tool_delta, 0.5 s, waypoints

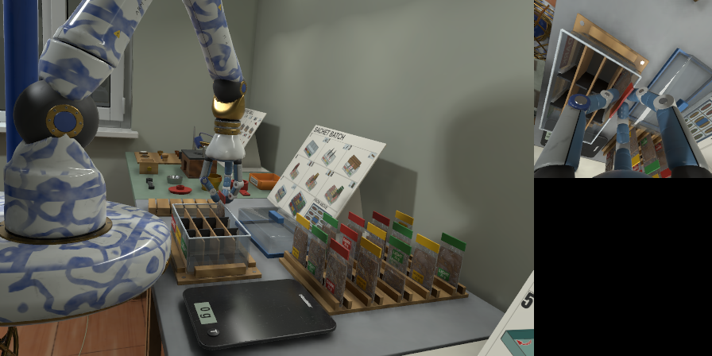R -80 254 912, 1 100 1, 93 -1 38, 12, tips 0 -15 147, 12 7 146, -12 7 146. Base. Camera 367, 2 21 98, 100 -9 0

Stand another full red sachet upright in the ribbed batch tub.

R500499480500500500509t500496500i504502501m496503501 B500499500
